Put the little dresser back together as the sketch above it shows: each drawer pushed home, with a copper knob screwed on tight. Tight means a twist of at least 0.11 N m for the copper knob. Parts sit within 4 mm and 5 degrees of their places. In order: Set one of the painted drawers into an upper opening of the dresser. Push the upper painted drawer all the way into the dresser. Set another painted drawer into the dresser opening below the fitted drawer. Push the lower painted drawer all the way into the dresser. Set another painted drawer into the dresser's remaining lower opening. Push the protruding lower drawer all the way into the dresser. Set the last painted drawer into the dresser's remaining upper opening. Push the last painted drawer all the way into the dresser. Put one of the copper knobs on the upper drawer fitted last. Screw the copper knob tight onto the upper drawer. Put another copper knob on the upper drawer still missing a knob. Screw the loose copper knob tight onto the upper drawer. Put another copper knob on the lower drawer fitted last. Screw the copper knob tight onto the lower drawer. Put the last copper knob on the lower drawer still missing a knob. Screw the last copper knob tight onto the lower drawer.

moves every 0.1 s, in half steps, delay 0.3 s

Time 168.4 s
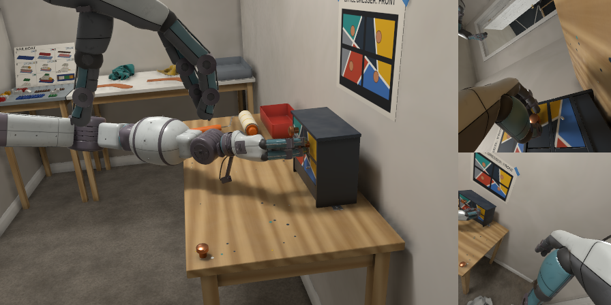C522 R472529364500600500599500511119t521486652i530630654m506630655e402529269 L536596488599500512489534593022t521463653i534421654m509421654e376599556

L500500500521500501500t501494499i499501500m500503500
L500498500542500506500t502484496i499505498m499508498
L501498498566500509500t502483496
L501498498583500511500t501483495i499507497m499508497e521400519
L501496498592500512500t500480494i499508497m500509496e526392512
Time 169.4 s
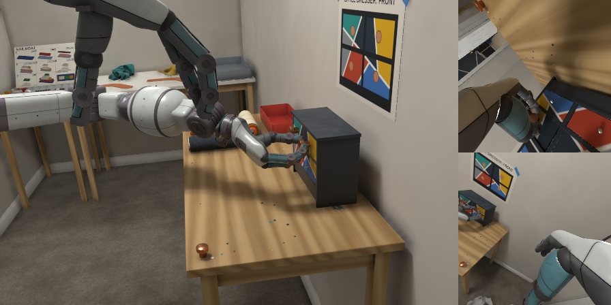C522 R472528364500600500599500511119t521486652i530630654m506630655e402529269 L536595488599498511489450586016t523460653i533425654m509422654e381576560

Lt500474490
L501500496
Lt500480493i499508497m500510496
Lt500493498i500503499m500504499
L501500496496500499500t501500500i500499500m500499500
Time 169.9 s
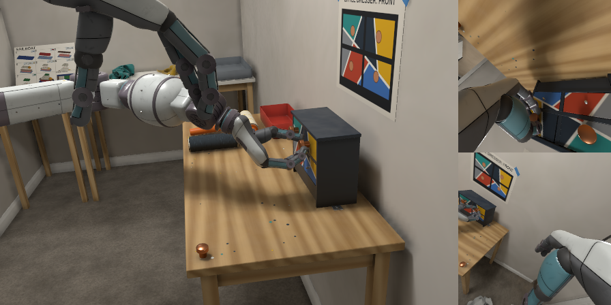C522 R472528364500600500599500511119t521486652i530630654m506630655e402529269 L536595489599500512492423564015t523459653i533425654m508422654e386566557

L501500496491500499500t500501500
L501502496482502498500i499499500m500499500
L501502496449502493500i500499500m500499500
L499502497417500489500t499501500i500497500m500497500
L499504502408500488500t499501499i500496500
L501504503412502488500t500501499m500499500
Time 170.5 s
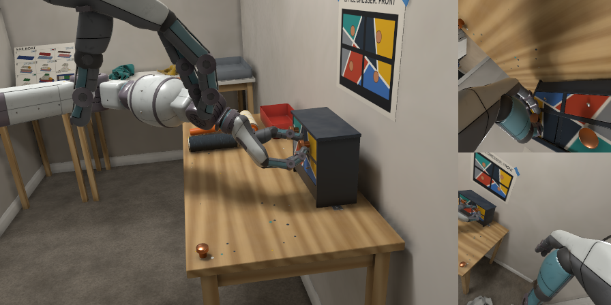C522 R472529364500600500599500511119t521486652i530630654m506630655e402529269 L536595488599500512492428569020t523462653i534423654m508421654e386567558

L500504500415502488500t501500499i500499500
L499502497415500488500i500501500
L498504499418500487500
L499504504444500490500
Lt501499500
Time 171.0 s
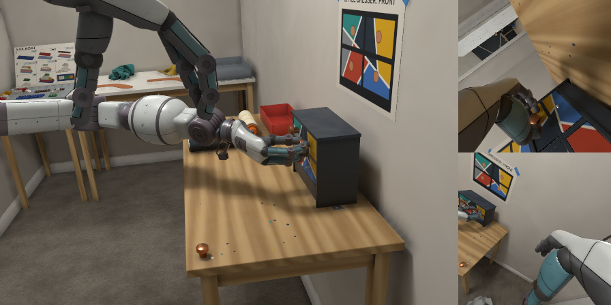C522 R472529364500600500599500511119t521486652i530630654m506630655e402529269 L536595488599501512488495599025t522465652i534419654m508419654e378586559

Lt500501501i500499500
Lt499501501i500498500m501499500
Li500499501m501500501
Lt499497500i500503500m501504500
L500500500t499495500i500503500
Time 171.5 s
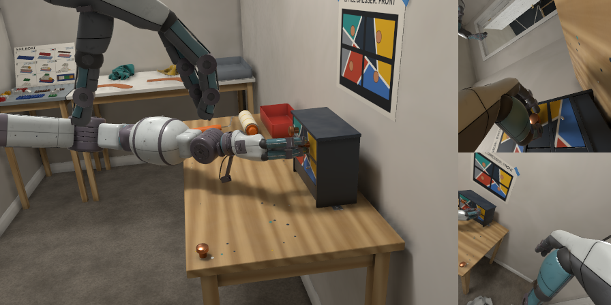C522 R472529364500600500599500511119t521486652i530630654m506630655e402529269 L536595488599500512489534593025t523465652i534420654m508419654e376600556

Li500505500m500505500
Lt500499500m500499500
L500500500502500501500i500501501m500501500
L500500500504500501500t501489497i499503499m499505498
L500500500519500503500t502479494i499507497m499511496
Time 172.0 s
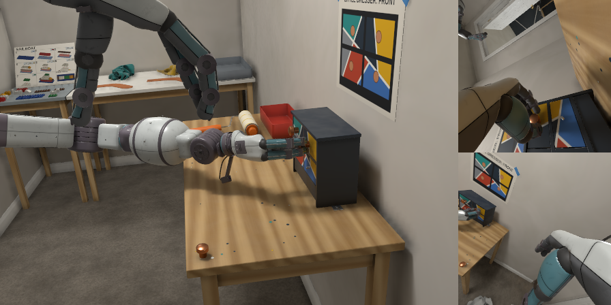C522 R472529364500600500599500511119t521486652i530630654m506630655e402529269 L536595488599500512489534593021t521463653i534422654m509421655e376600555

L500500500538500504500t502477493i499509496m499511495
L501498498561500506500i499509497m500512495
L501498498579500511500e520402520
L501498498589500513500t500478492
L501498498593500515500t500475491i498510497m499513495
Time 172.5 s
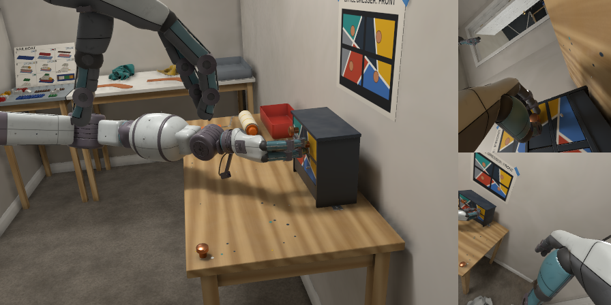C522 R472529364500600500599500511119t521486652i530630654m506630655e402529269 L536596488599499512489520597016t523460653i534424654m508422654e376596557

L502498497594500514500t501473490m499514494
L502498497591500514500i498511496
L502498497564498511500t500474490i498510496
Lt500475491m500513495
hold
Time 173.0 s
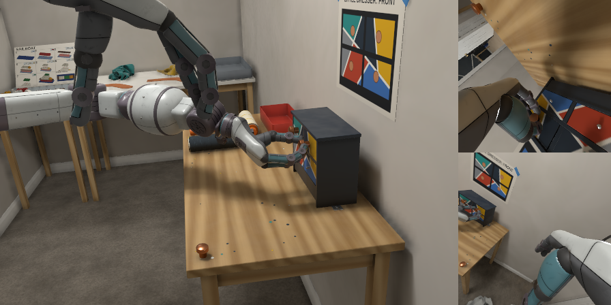C522 R472528364500600500599500511119t521486652i530630654m506630655e402529269 L536595488599499511490445583015t523460653i534425654m508423654e383573559

L502500497499500502500t499476492i498510497
hold
Lt499477492i498509497m499512495
Lt499481494i499508498m499511496
L502502497t499492498i499503499m500504498
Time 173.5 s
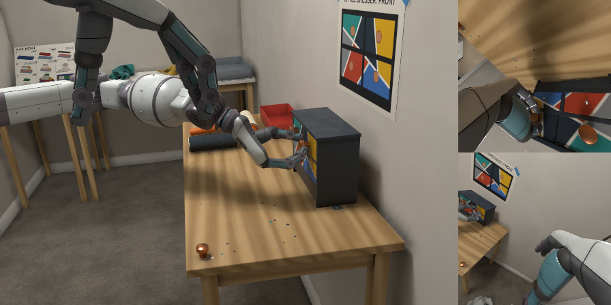C522 R472528364500600500599500511119t521486652i530630654m506630655e402529269 L536595488599500512492423564015t523460653i534425654m509423654e387567557

L502502497497500498500t501500500i500499500m501500500
L502502497492500497500t500501500m501499500
L502500497487500498500i500499500m500499500
L501502498456502495500i500499500m500499500
L501502498420502491500t500501500i500498500m500497500
L500504500398500488500t500503499i500496500m500496500
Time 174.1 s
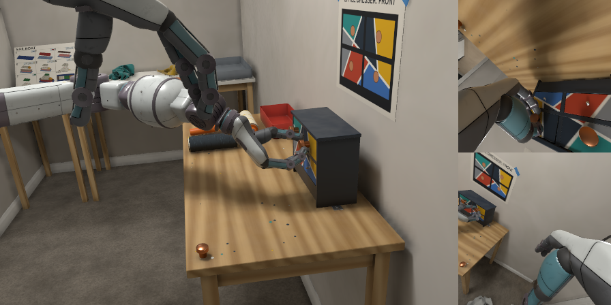C522 R472528364500600500599500511119t521486652i530630654m506630655e402529269 L536595488599499512491425566019t523462653i534423654m509422655e386567557

L499504502392500487500
L500506500393502485500i500498500
L498502499396502484500t500501500e476612477
L498502503428500486500e485582479
L498502503468498491500t499501501i500499500
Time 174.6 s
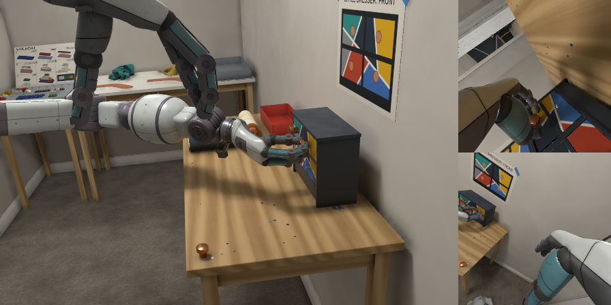C522 R472529364500600500599500511119t521486652i530630654m506630655e402529269 L536595488599502512488492599027t523466653i534419654m509418654e379583559

hold
L500502500498500499500
Lt499500500i500499501
hold
Lt499498500m500501500
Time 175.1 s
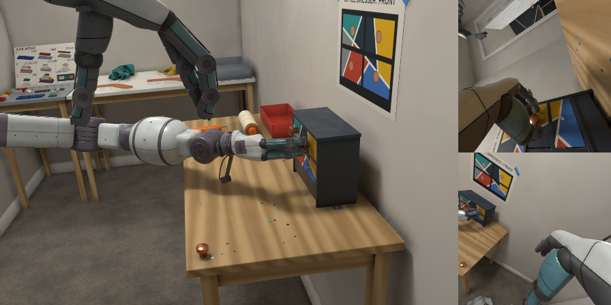C522 R472528364500600500599500511119t521486652i530630654m506630655e402529269 L536595488599500512489534593029t522467653i534418654m509417654e376600556

Lt500495500i500504500m500505500
L498500499t500495500i500506500
Lt500495500i500507500m500505500
L500500500503500499500t500498500i500502500m500501500
Lt501492498i499503498m500504498
L500500500504500501500t502482494i498507497m500508496
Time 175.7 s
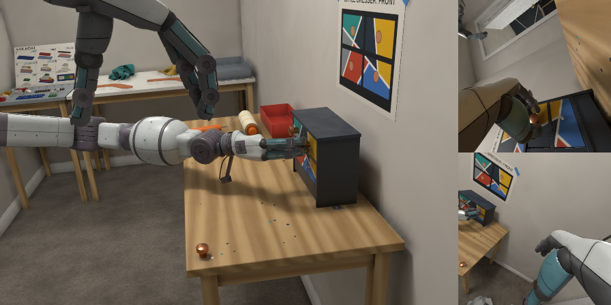C522 R472529364500600500599500511119t521486652i530630654m506630655e402529269 L536595488599500512489534593022t522463653i534421655m509421655e376600556

L500500500518500502500t502481494i498508497m499509496
L501500498536500504500t501481494i499509497m499510496
L502500497559500508500t501481494
L502498497581500512500i499510497
L501498498592500512500t502477492i498510497m500511495e526388515
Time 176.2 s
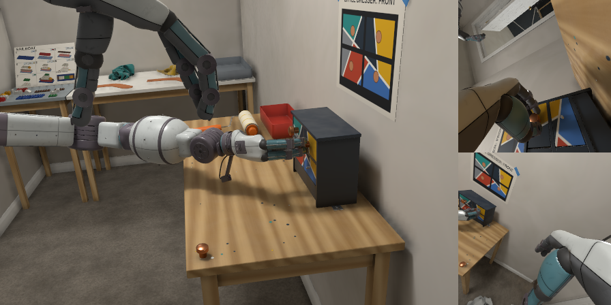C522 R472529364500600500599500511119t521486652i530630654m506630655e402529269 L536596488599499512489529595017t522460653i533424654m509422654e376598556

L501498498594500514500t502474491i498511497m500512495
L502500497596500515500t502472489i498512496m500513494
L502498497593500515500
L502498497564498511500t501474490i498511496m499512495
L502500497527498506500t501475491i498510496
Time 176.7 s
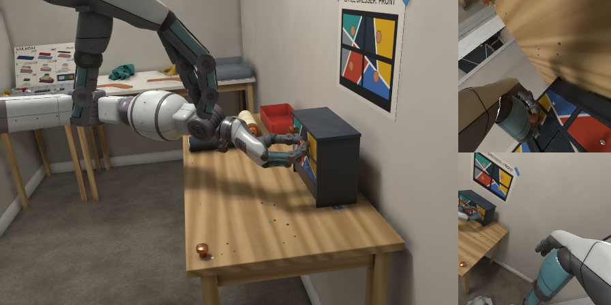C522 R472528364500600500599500511119t521486652i530630654m506630655e402529269 L536595488599498512489460591016t522460653i533425654m509423654e381577560

Lt501476491m499511495
Li498510497
Lt501480493i498508497m500509496
Lt500491498i499503499m500504499
L501502496497500501500t500501500i501500500m500500501
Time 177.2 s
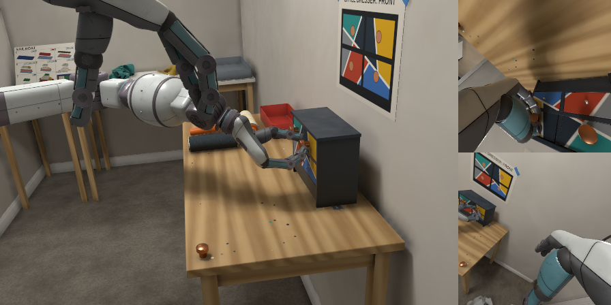C522 R472529364500600500599500511119t521486652i530630654m506630655e402529269 L536595488599499512492423564016t522460653i534425654m508423654e387566557

L501502496493500500500i500499500m500499500
L502500497487500498500i500499500
L501500498456502495500t500499500i500499500m500498500
L499502497421502489500t500501500i500498500m500497500
L499504502405500488500t500502499i500496500m500497500
L498504503408500488500
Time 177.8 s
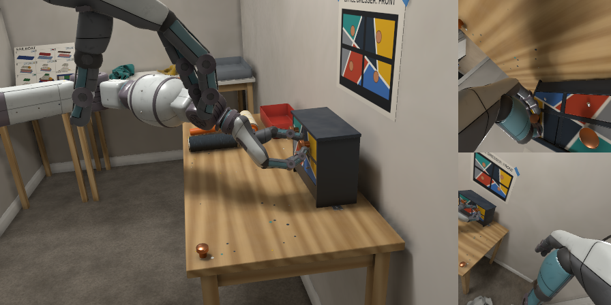C522 R472528364500600500599500511119t521486652i530630654m506630655e402529269 L536595488599500512492427567020t522463653i534423654m508422654e386567557

L500504500413502486500i500498500
L499504497415502488500t500501500m500499500
L500502500418500487500t499501501i500499500
L498502503442498491500
L499502502474498492500
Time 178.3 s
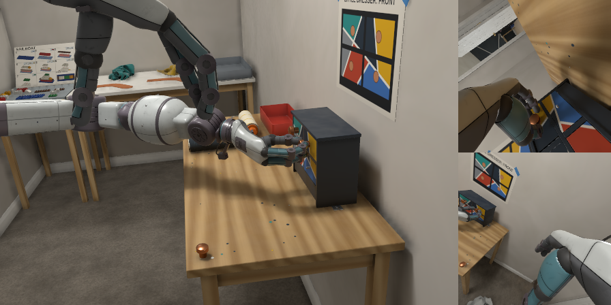C522 R472529364500600500599500511119t521486652i530630654m506630655e402529269 L536595488599501512488493599026t522465652i534419654m508419654e379586559

L501498503m501499500
L500500500499500497500
L500502500i500499500e502488504
Le502488504
hold
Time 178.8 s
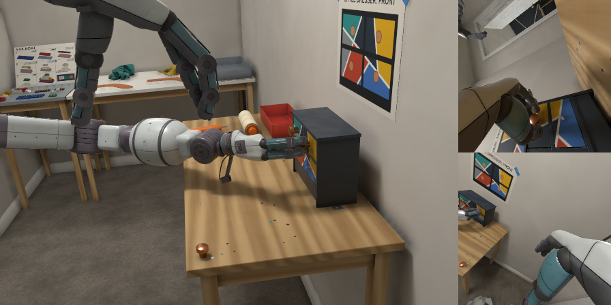C522 R472529364500600500599500511119t521486652i530630654m506630655e402529269 L536595488599500512489534593028t522466653i534418654m508418654e376602555

hold
L500498500
hold
hold
L500498500
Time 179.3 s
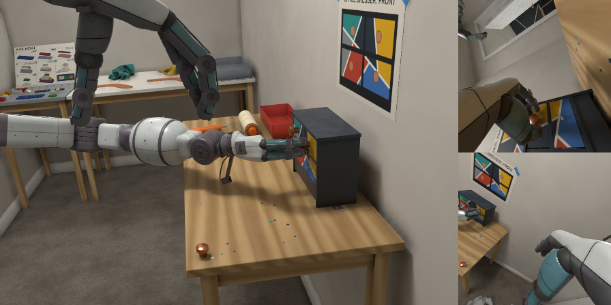C522 R472529364500600500599500511119t521486652i530630654m506630655e402529269 L536596488599499512489534593029t522466653i534417654m509417654e376600556

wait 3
Lt500497500i500501500m500502500
Lt500495500i500503500m500504500
L500500500502500501500
Lt500496500i500503500m500504500
Lt500501500i500503501m500504501
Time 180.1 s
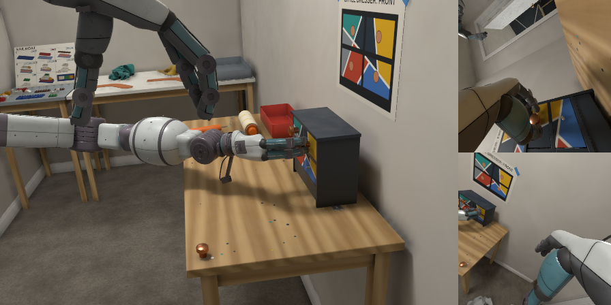C522 R472529364500600500599500511119t521486652i530630654m506630655e402529269 L536595488599499512489534593028t522466653i534418654m509418654e376600556

L500500500504500501500i500503501
L500500500522500503500i500504501m500499500
L500500500542500506500t500492498i499502499m500503498
L501498498564500508500t501479494i499506497m499508496
L501498498579500511500t502477493i498507496m499510496
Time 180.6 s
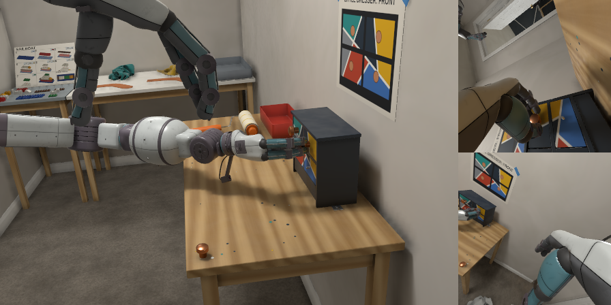C522 R472529364500600500599500511119t521486652i530630654m506630655e402529269 L536595488599500512489533594021t522464654i534422655m509423655e376600556

L501498498589500513500i499508497m499510496
L501498498594500514500t501475492i498509497m500512495
L502498497594500514500t501473490i498512496m500513494
L502498497588500515500t501470489i498513496m499515494
L502498497560500511500
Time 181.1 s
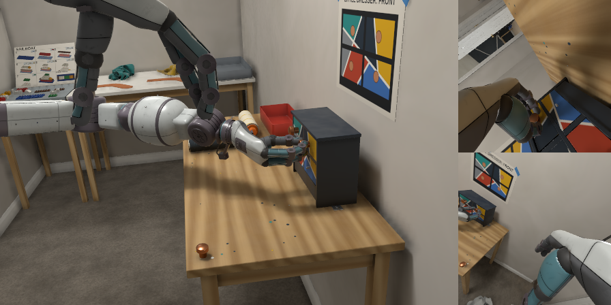C522 R472528364500600500599500511119t521486652i530630654m506630655e402529269 L536595488599498512488475596016t523461653i533424654m509423654e380581560

Lm499514494
L502500497505498503500t500472490i498512496
Lt500474490m500513494
Lt500476491i498511496m500512495
Lt499481494i499508497m500510496
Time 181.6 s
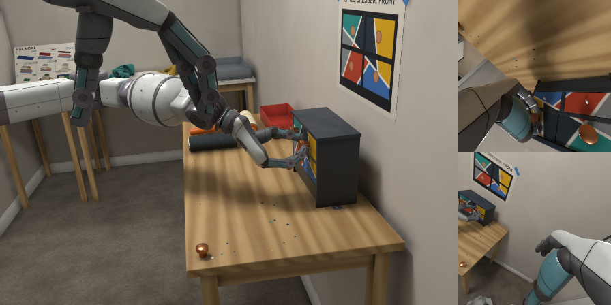C522 R472529364500600500599500511119t521486652i530630654m506630655e402529269 L536595488599499511492423564015t523460653i533424654m508424654e386565557

L501500498497500501500t500493498i500503499m500504499
L502500497496500499500t500499500i500499500m499500500
L502500497491500499500t500501500m499500500
L501500498484502499500i499499500m500499500
L499502497451502494500t500500499i500499500
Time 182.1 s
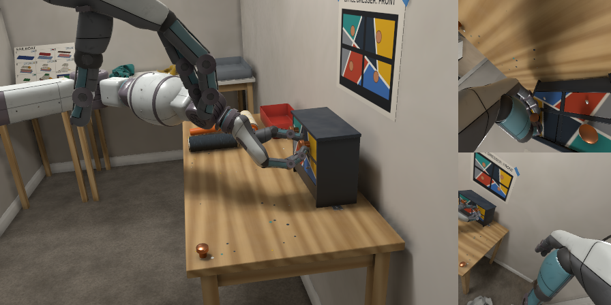C522 R472528364500600500599500511119t521486652i530630654m506630655e402529269 L536595488599500512492424564017t523461653i534423654m509423654e387565557

L499502497418500490500t500502500i500497500m500497500
L499504502408500488500t500503500i500496500m500496500
L499504502415500487500i500497500
L500504500419502488500i500499500
L499504497419502488500t499501500
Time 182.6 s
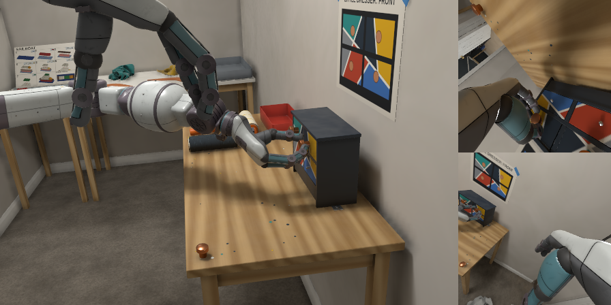C522 R472528364500600501599500511119t521486652i530630654m506630655e402529269 L536594487599501512489456589024t523465653i534420654m509421655e383572559

L500500500421500486500e482600476
L499504502437500490500
L501502503467498493500
L499500502i500499500m500499500
hold
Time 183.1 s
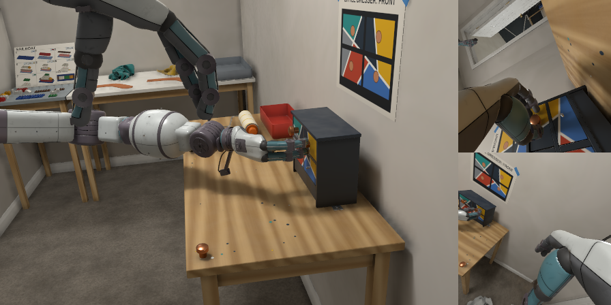C522 R472529364500600500599500511119t521486652i530630654m506630655e402529269 L536595488599501511489526596028t522466653i534418654m509418655e377595557

Lt499500500
Lt499496500i500502501m500504500
Lt499495500i500503501m500505500
Li500504500m500505500
L500500500502502501500t500499500i500506500m500505500
Lt501492498i500504499m500503499
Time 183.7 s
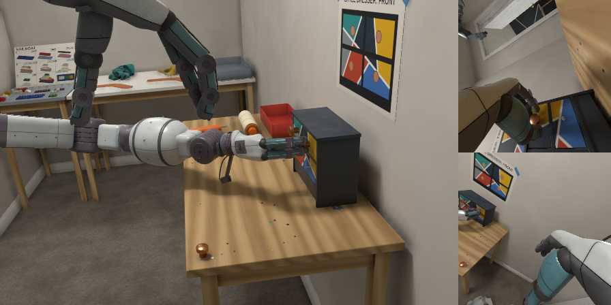C522 R472529364500600500599500511119t521486652i530630654m506630655e402529269 L536595488599500512489535593028t522466653i534418654m509418655e376601555

L500500500503500499500t502480494i499509497m500508496
L500502500513500502500t503469489i498513495m499512494
L501500498531500504500t502477492i498510496m499510495
L501498498553500506500t503476492i498510497m500511495
L502498497573500509500t502480493i499509497m500510496
